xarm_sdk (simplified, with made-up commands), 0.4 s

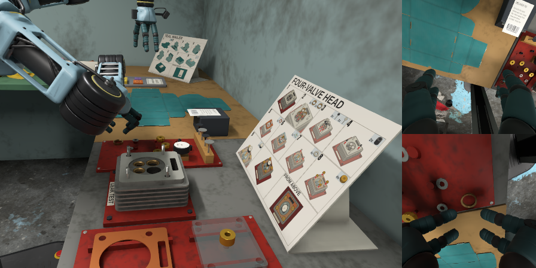R 361 -62 843, 10 17 -98, -87 50 0, 33, tips 18 -25 110, 19 24 109, -19 25 109, -19 -25 109. L 518 136 1090, 0 0 -100, 0 -100 0, 112, tips 19 66 131, 19 -66 131, -19 -66 131, -19 66 131. Base. Camera 155 -934 1213, 47 80 -38, 87 -48 7
right.set_servo_cartesian([361.2, -62.1, 843.5, -180.0, 11.5, -119.9])
right.set_gripper_position(249)
right.move_thumb(18.4, -24.6, 109.5)
right.move_index(18.6, 24.3, 109.3)
right.move_middle(-18.6, 24.6, 109.4)
right.move_ring(-18.6, -24.6, 109.4)
left.set_servo_cartesian([517.8, 135.6, 1089.8, -180.0, 0.1, 0.0])
left.set_gripper_position(850)
left.move_thumb(18.6, 66.1, 131.0)
left.move_index(18.6, -66.1, 131.0)
left.move_middle(-18.6, -66.1, 131.0)
left.move_ring(-18.6, 66.1, 131.0)
base.move(0.0, 0.0, 0.0)

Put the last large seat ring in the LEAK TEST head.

right.set_servo_cartesian([360.4, -60.4, 837.5, -180.0, 12.0, -119.6])
right.set_gripper_position(248)
right.move_thumb(18.2, -25.1, 109.6)
right.move_index(18.6, 24.1, 109.2)
right.move_middle(-18.6, 24.9, 109.5)
right.move_ring(-18.6, -24.9, 109.5)
left.set_servo_cartesian([517.9, 135.1, 1089.5, -179.9, 0.2, 0.0])
